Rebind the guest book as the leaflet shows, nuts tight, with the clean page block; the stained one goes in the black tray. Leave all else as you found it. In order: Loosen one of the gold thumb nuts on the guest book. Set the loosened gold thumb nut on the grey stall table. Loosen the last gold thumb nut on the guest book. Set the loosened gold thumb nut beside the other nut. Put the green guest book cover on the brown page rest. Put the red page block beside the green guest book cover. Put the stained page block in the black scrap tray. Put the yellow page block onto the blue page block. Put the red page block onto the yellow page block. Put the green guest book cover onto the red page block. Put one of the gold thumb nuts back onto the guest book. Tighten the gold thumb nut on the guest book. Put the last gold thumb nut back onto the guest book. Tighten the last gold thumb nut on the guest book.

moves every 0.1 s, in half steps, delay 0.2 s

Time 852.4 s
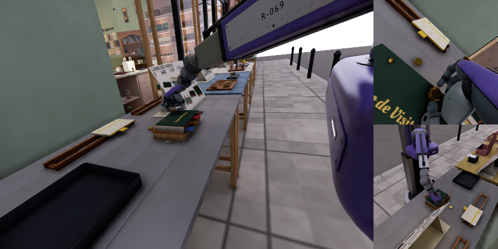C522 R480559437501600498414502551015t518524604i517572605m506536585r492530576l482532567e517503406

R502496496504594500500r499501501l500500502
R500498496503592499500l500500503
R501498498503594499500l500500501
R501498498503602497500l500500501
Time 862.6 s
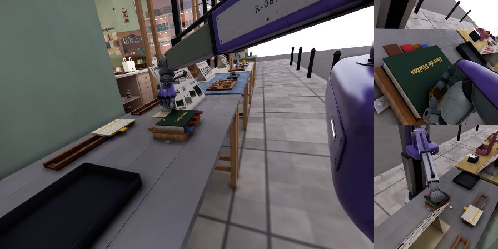C522 R478556437500600500494500400003t518530604i518564605m507532571r492528565l483530557e489501443

R469486506500588500500
R464492506499592502500
R463496505501594503500
R463498505502594501500
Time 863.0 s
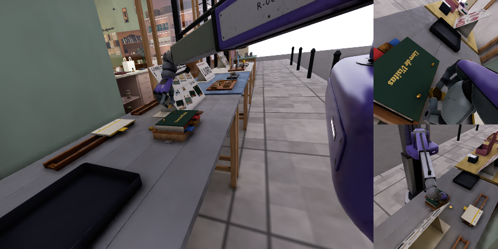C522 R472552438501600500442500418003t518530604i518564605m507532571r492528565l483530557e498498440

R462498507502594501500
R462498507501592503500
R461500505501594503500
R463512504504588502500
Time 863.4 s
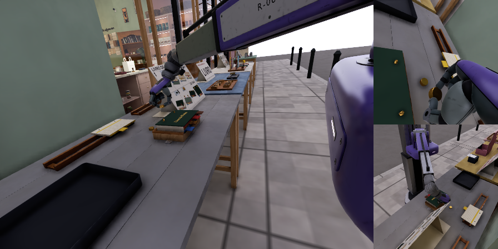C522 R464552440501600499403501474003t518530604i518564605m507532571r492528565l483530557e501498428

R472544503504568502500
R482574501504548502500
R491588500502524501500
R498580499
